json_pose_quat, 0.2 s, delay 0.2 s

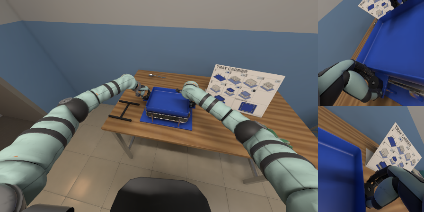R 608 -182 127, 0 0 -100, 67 -74 0, 28, tips 9 20 104, 19 61 106, 3 59 105. L 652 140 129, 0 0 -100, -77 64 0, 28, tips 14 -21 104, 19 -62 105, 3 -61 106. Base. Head 4 44. Camera 113 6 647, 66 5 -75, 7 -100 0
{"right": {"position": [0.608, -0.182, 0.127], "rotation": [0.001, 0.933, 0.360, -0.002], "gripper": 0.028, "thumb": [0.009, 0.020, 0.104], "index": [0.019, 0.061, 0.106], "middle": [0.003, 0.059, 0.105]}, "left": {"position": [0.652, 0.140, 0.129], "rotation": [0.002, 0.425, -0.905, 0.001], "gripper": 0.028, "thumb": [0.014, -0.021, 0.104], "index": [0.019, -0.062, 0.105], "middle": [0.003, -0.061, 0.106]}, "base": [0.000, 0.000, 0.000], "head": [0.071, 0.769]}

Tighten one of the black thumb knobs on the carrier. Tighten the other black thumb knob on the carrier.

{"right": {"gripper": 0.034, "thumb": [0.013, 0.016, 0.104], "index": [0.018, 0.063, 0.105], "middle": [0.004, 0.063, 0.105]}, "left": {"position": [0.653, 0.140, 0.129], "gripper": 0.032, "thumb": [0.014, -0.019, 0.104], "index": [0.020, -0.066, 0.105], "middle": [0.003, -0.063, 0.106]}, "head": [0.068, 0.769]}
